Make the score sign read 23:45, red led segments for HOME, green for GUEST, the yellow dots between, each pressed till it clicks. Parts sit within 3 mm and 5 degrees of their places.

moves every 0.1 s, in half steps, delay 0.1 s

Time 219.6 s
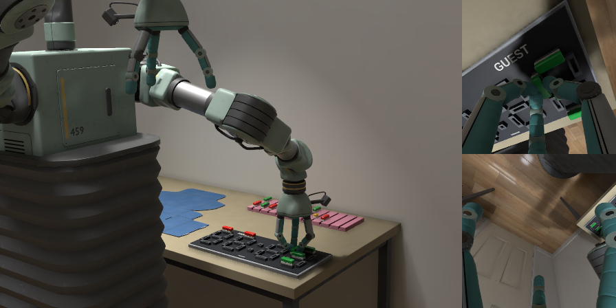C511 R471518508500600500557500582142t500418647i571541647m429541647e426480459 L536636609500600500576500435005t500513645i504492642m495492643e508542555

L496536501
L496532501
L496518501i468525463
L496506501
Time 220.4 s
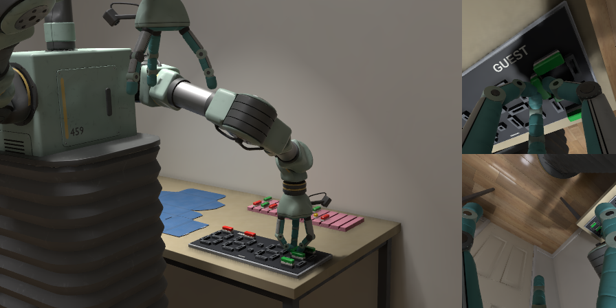C511 R472518508500600500557500582142t500418647i571541647m429541647e426480459 L537636608500600500576500435005t500513644i504491642m495491643e508542555

Li468525462
hold
L496496501
hold
Lt500481489i481515484m520515484
L496498501t500499500i499500500m501500500
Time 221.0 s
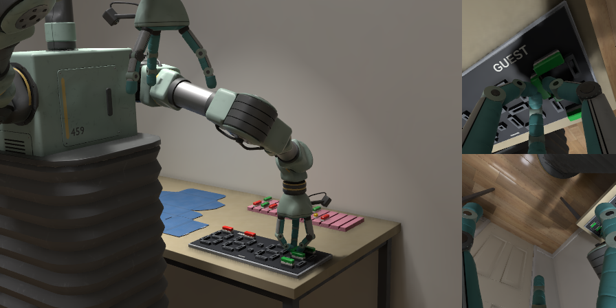C511 R472518508500600500557500582142t500418647i571541647m429541647e426480459 L537636609500600500576500435005t500513644i504491642m495492643e508542555

Lt500501500i501499500m499499500
L496498501t500502500i502498500m498498500
L496488501t500502499i502499499m498499499
L497470500t500505500i507498501m493498501
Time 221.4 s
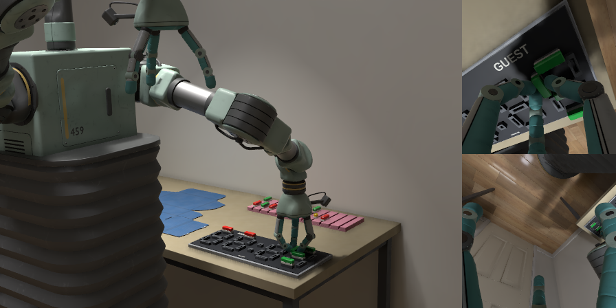C511 R471518508500600500557500582142t500418647i571541647m429541647e426480459 L536636609500600500576500435012t500517646i506490643m492490644e508542555

L503454509t500507500i510498502m491498502
L508450523t500507501i510499503m491499503
L518460552t500503501i508500503m493499502
L531476585i505500502
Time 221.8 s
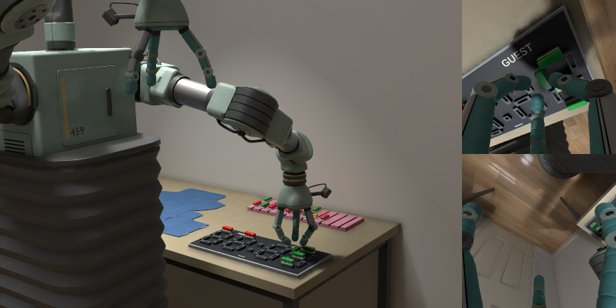C511 R471518508500600500557500582142t500418647i571541647m429541647e426480459 L537629610500600500576500435027t500524646i516488645m483489646e509538555

L543488615
L550494633
L553496642500498500500i501500500m499500500e563526621
L553496642
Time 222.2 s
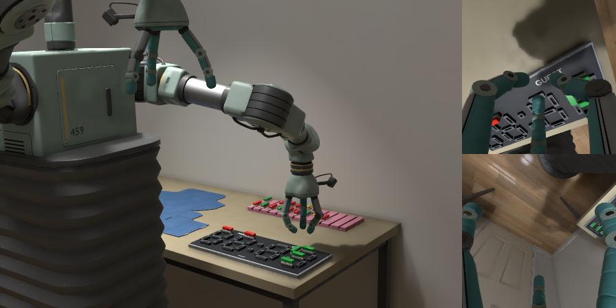C511 R471518508500600500557500582142t500418647i571541647m429541647e426480459 L544628628500600500576500435030t500524646i519488647m480488646e518538567

L553496642
L553496642
L551498640
L553496642500498497500
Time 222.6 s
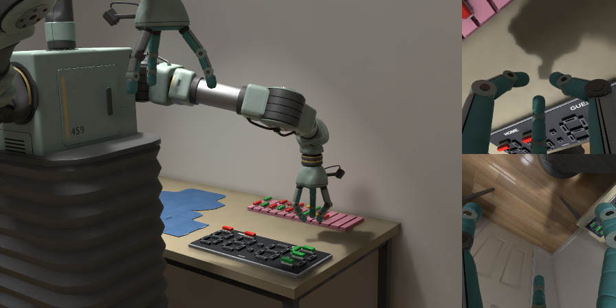C511 R472518508500600500557500582142t500418647i571541647m429541647e426480459 L553628651499600500577500436031t500524647i520489647m480488646e527542589

L550500636
L547506628
L536512602
L525514568501500499500
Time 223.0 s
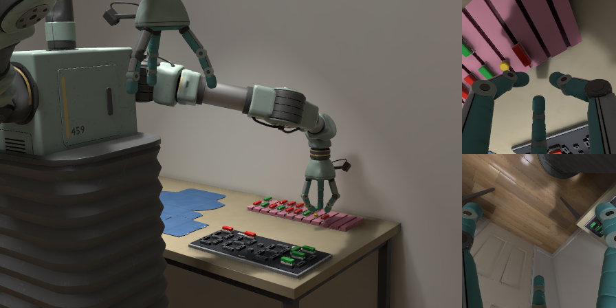C511 R472518508500600500557500582142t500418647i571541647m429541647e426480459 L562629674500600500577500436031t500524647i520489647m480488646e530544613

L512510535
L504504513
hold
hold
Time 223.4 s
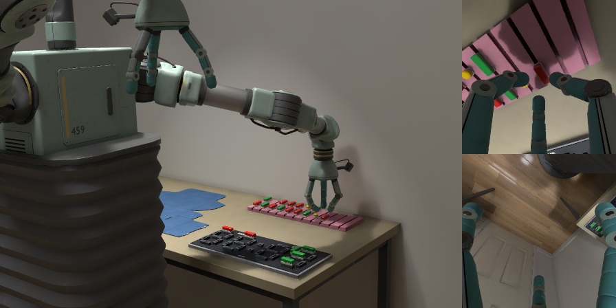C511 R472518508500600500557500582142t500418647i571541647m429541647e425480459 L565631680500600500577500436031t500524647i520489647m480488646e529547625

hold
hold
L497516503
L499532501
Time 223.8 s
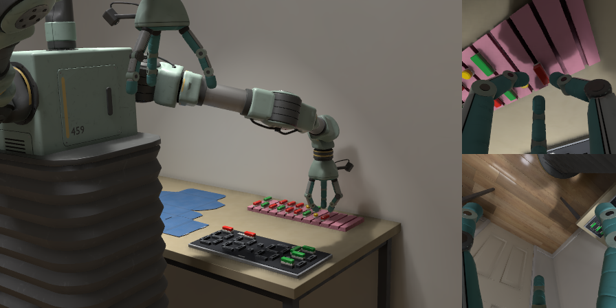C511 R472518508500600500557500582142t500418647i571541647m429541647e426480459 L565631680500600500577500436031t500524647i520489647m480488646e529547625

L499540501
L497532500
hold
hold
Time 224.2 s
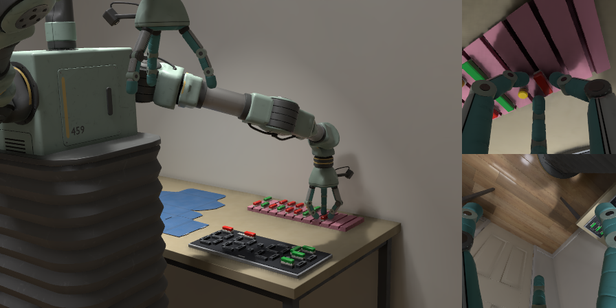C511 R472518508500600500557500582142t500418647i571541647m429541647e426480459 L565637681500600500577500436031t500524647i520489647m480488646e528551627

L499498499
hold
hold
hold
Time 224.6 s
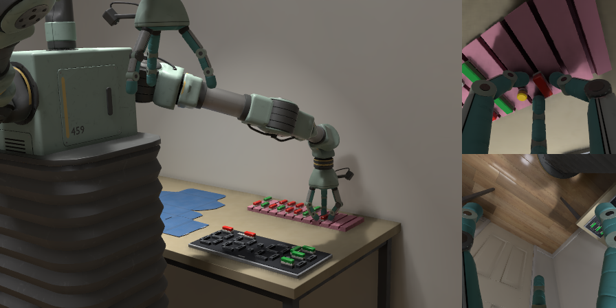C511 R472518508500600500557500582142t500418647i571541647m429541647e426480459 L565638681500600500577500436031t500524647i520489647m480488646e527552627

Lt500495500i496502500m504503500
L496496499
Lt500495500i496502500
Lt500495500i496503500m504502500
Lt500495500i496503500m504502500
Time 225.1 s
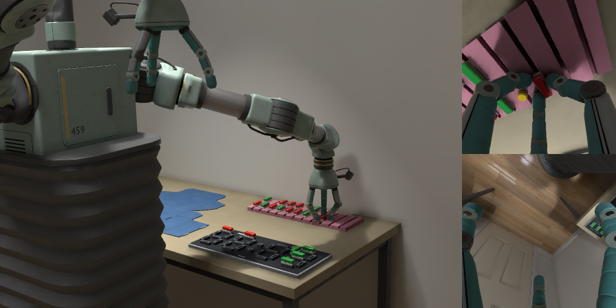C511 R472518508500600500557500582142t500418647i571541647m429541647e426480459 L565638681500600500577500436021t500518647i516490647m483491646e527552627

Lt500497500i496503500m504502500
Lt500501500i495503500m500501500
Lt500492496i490506495m509506495
Lt500476486i473516479m527516480
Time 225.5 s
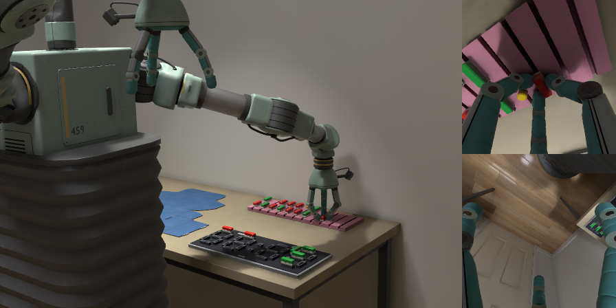C511 R472518508500600500557500582142t500418647i571541647m429541647e426480459 L565638681500600500577500436017t500518647i513492648m486492647e527552627

Lt500463474i463522462m539523463
L497500500t500460469i466524461m534523462
L497504500t500462471i467523460m534523461
L497506500
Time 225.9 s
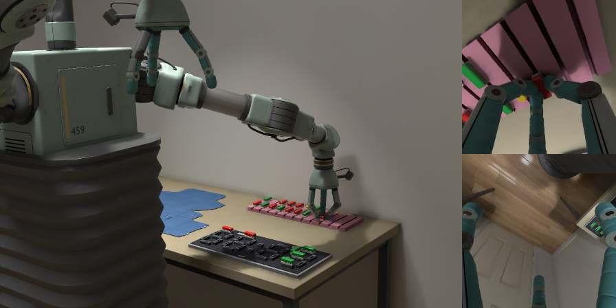C511 R472518508500600500557500582142t500418647i571541647m429541647e426480459 L565638681500600500577500436005t500514646i505493643m495493643e527552627

Lt500464472
L496494501
L496482501
L496468501
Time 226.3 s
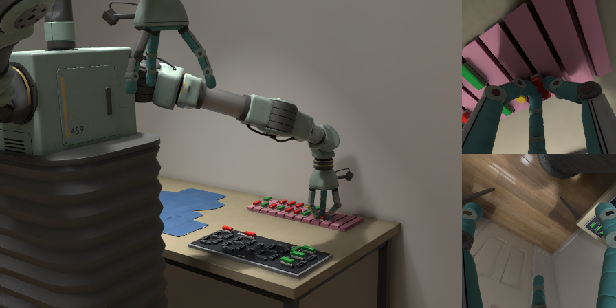C511 R471518508500600500557500582142t500418647i571541647m429541647e426480459 L565638681500600500577500436005t500513645i505492643m495492643e527553628

L496452499
L494452497
hold
L496482499
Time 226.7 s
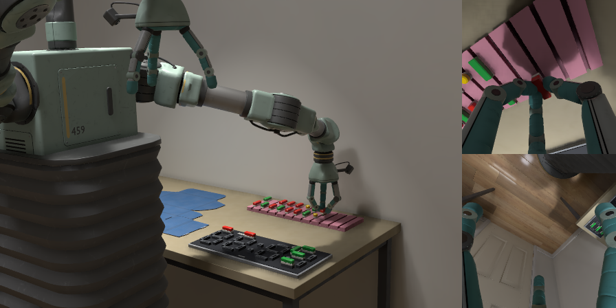C511 R472518508500600500557500582142t500418647i571541647m429541647e426480459 L565632681500600500577500436005t500513645i505492643m495492643e528549625

hold
hold
hold
L483484489500510500500
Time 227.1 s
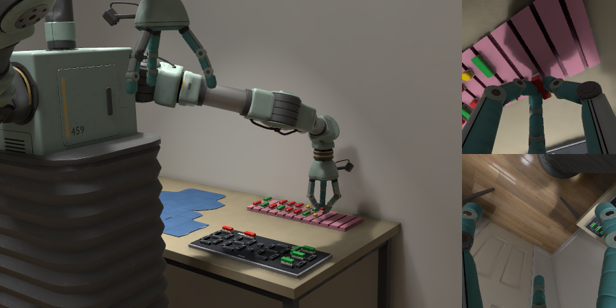C511 R472518508500600500557500582142t500418647i571541647m429541647e426480459 L565631681500600500577500436005t500513645i505492643m495492643e529548625

L463472474500524500500
L431466447500546500500
L402472423500566500500
L379482406500582500500
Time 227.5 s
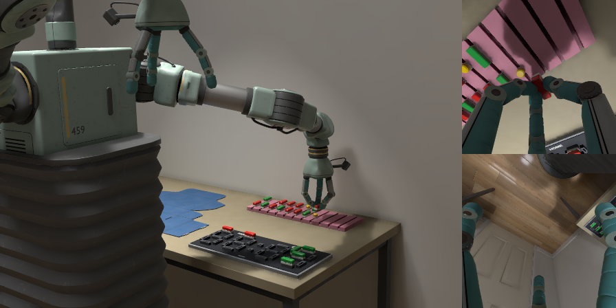C511 R472518508500600500557500582142t500418647i571541647m429541647e425480459 L559628676500600500567500425005t500513645i505492643m495492643e530546619

L368490397500590500500
L364494396500594500500
L361498396500594500500e456542370
L358498396499596501500e446550374
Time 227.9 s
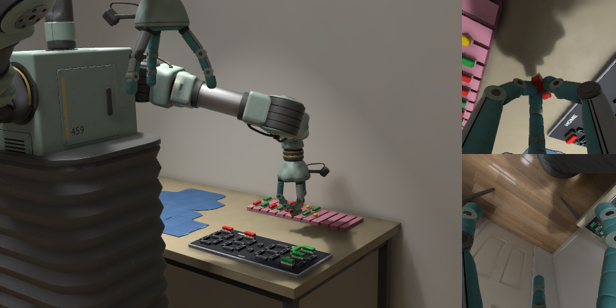C511 R472518508500600500557500582142t500418647i571541647m429541647e426480459 L538626659501600500523500403005t500513645i505492643m495492643e528547596

L359498394499596501500e434556379
L361498396499594501500
L365498397500592500500
L382502412500580500500
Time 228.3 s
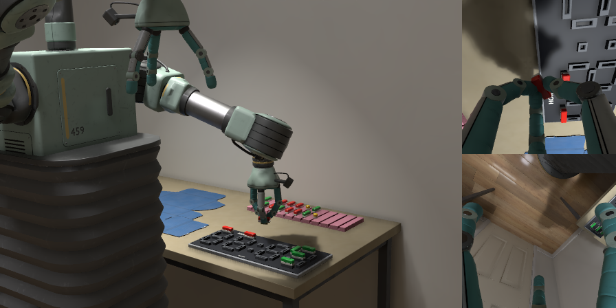C511 R472518508500600500557500582142t500418647i571541647m429541647e426480459 L516626642501600500470500405005t500513645i505492643m495492643e518556576

L404508429501564501500
L439512456499542501500
L468514479499522501500
L489510494
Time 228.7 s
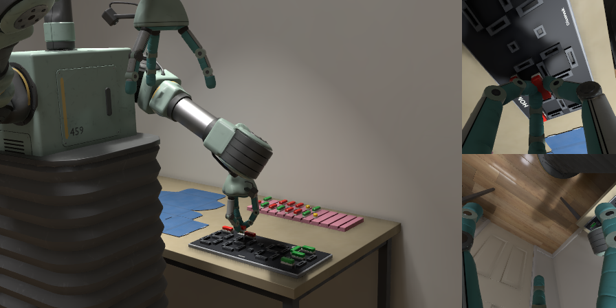C511 R471518508500600500557500582142t500418647i571541647m429541647e426480459 L501628631500600500439500421005t500513645i505492643m495492643e506563562

hold
hold
hold
hold
L500506500
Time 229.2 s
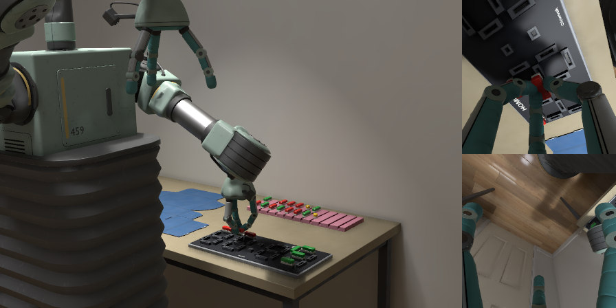C511 R472518508500600500557500582142t500418647i571541647m429541647e426480459 L500629630500600500437500422005t500513645i505492643m495492643e505564562

L500516500500502500500
L500524500
L500524500
L499520501
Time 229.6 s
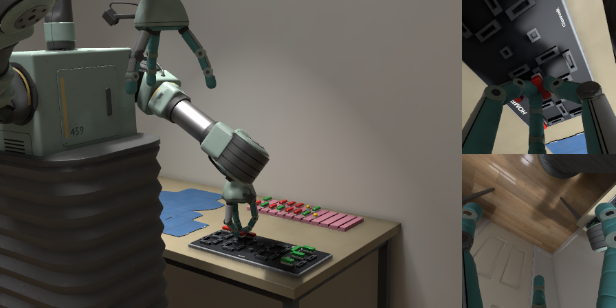C511 R471518508500600500557500582142t500418647i571541647m429541647e426480459 L501632630500600500437500423005t500513645i505492643m495492643e504565562

L499516501
L499512501
L499510501
hold
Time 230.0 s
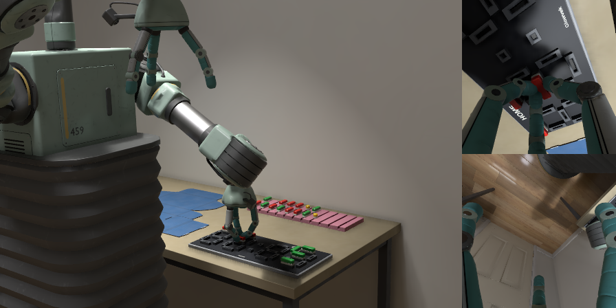C511 R471518508500600500557500582142t500418647i571541647m429541647e426480459 L501635630500600500437500423005t500513645i505492643m495492643e503567562

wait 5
L499500501
hold
hold
L499510501
L499520501
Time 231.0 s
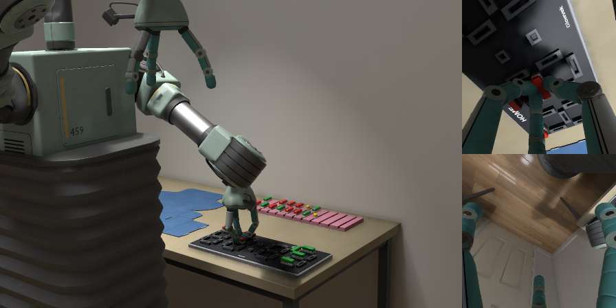C511 R471518508500600500557500582142t500418647i571541647m429541647e426480459 L501636630500600500437500423005t500513645i505492643m495492643e502568562

L499530501m533524462
L499536501i467524461
L499536501
L500532503
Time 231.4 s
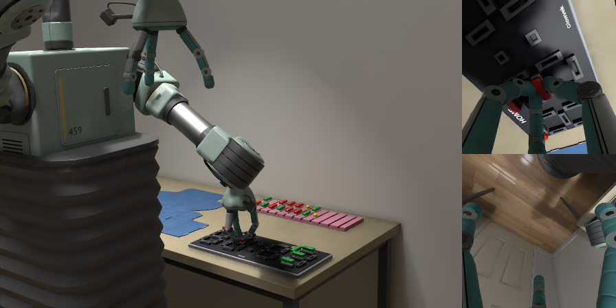C511 R470518507500600500557500582142t500418647i571541647m429541647e426480459 L501637630501600500437501422005t500513644i504492643m495492642e502568562

L500518503t500466474
L501504504
L500498503
L500494503
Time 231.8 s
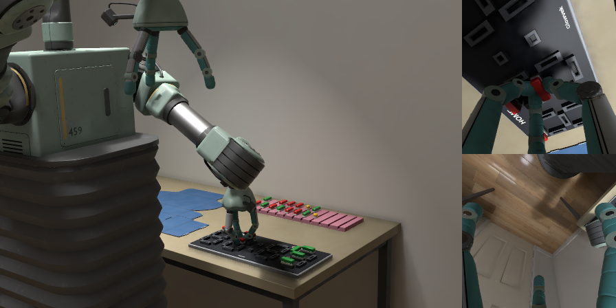C511 R471518508500600500557500582142t500418647i571541647m429541647e426480460 L501637630500600499437499422005t500512644i504492643m495492642e502568562

L500492503
hold
hold
Li467525460
hold
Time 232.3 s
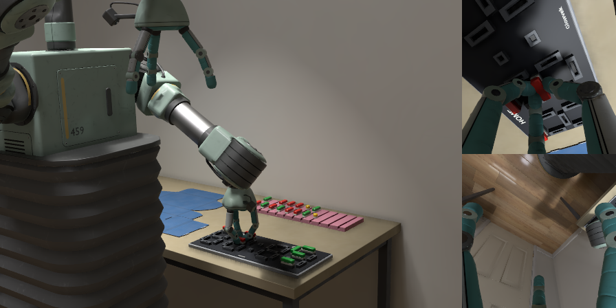C511 R471518508500600500557500582142t500418647i571541647m429541647e426480459 L501637630500600499437499423005t500512644i504491643m495491643e502568562

hold
Lt500467476i467524463m532523464
L499494501t500483490i482514485m518514485
L499496501t500501500i499500500m501500500
L497498500t500501500i501499500m499499500
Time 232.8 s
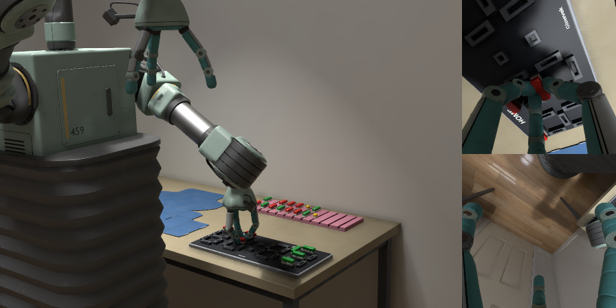C511 R472518508500600500557500582142t500418647i571541647m429541647e426480459 L501636631500600499437500423006t500513644i505491643m495491643e502568562

L497494500t500502499i502499500m498498500
L497478500t500502499i502499499m498499499
L499460501500498500500t500506500i508498501m493498501
L508452511500490500500t500507501i511498501m490498502
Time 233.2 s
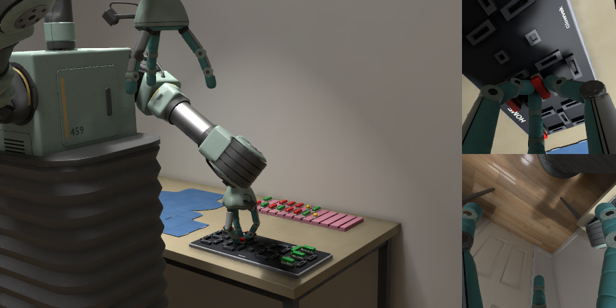C511 R471518508500600500557500582142t500418647i571541647m429541647e426480459 L501636631500600500437500423012t500516644i508489644m492489643e502567562

L525454526500478500500t500505502i511499502m490499503
L553468551500458500500m493500502
L579480577500440500500i503500501m496500501e569462573
L598490597500424500500i502500501e576460594
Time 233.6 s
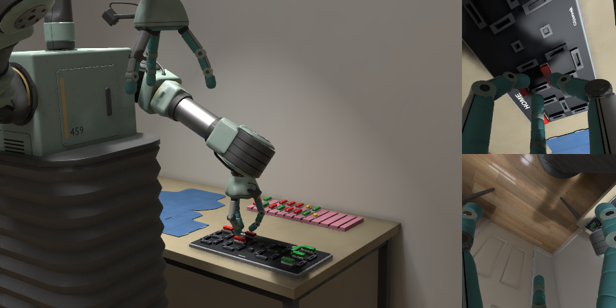C511 R471518508500600500557500582142t500418647i571541647m429541647e426480459 L505629634500600500445500417028t500523646i518488645m482488646e509562565

L607496605500416500500m498500501e573460605
L612496608500412500500e567456611
L612496608500412500500
L611496607501412499500
